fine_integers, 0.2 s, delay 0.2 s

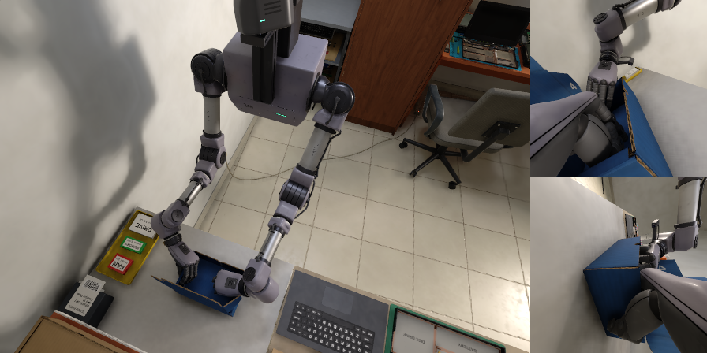R 627 -103 850, 71 8 -70, -4 100 8, 7, tips 15 31 125, 21 53 125, 5 54 125, -11 54 122, -30 57 109. L 590 24 834, 4 -33 -94, -10 94 -33, 0, tips 21 -44 81, 20 -46 124, 5 -44 74, -11 -40 66, -27 -37 60. Base. Camera 769 242 1921, -51 -18 -84, -35 94 1
62683,-10255,84967,-39,23480,1151,748,1495,3066,12480,2090,5266,12546,500,5364,12462,-1135,5384,12243,-3020,5720,10898,58956,2442,83448,-1703,30743,-5205,0,2126,-4440,8065,2032,-4617,12421,500,-4380,7428,-1125,-3953,6608,-2701,-3747,5985,0,0,0

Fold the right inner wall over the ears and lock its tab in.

62472,-10236,86379,313,25502,1265,1337,1493,2670,12494,2093,5599,12540,500,5832,12484,-1145,5790,12237,-3137,6201,10898,58583,2408,82680,-1720,30778,-5133,0,2124,-4463,8078,2026,-4849,12494,500,-4303,7432,-1117,-3954,6598,-2692,-3749,5977,-16,-1,-1
